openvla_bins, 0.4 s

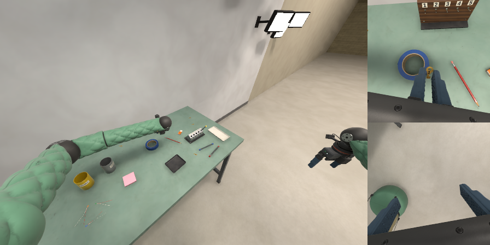R 740 228 654, 0 79 62, 100 0 0, 110. L -199 76 976, -37 36 86, 88 -15 44, 12. Base. Head 0 38. Camera 1687, 0 -78 -62

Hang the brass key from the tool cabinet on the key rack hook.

128 128 128 128 128 128 255 81 110 183 176 102 117 20 128 128 128 128 128
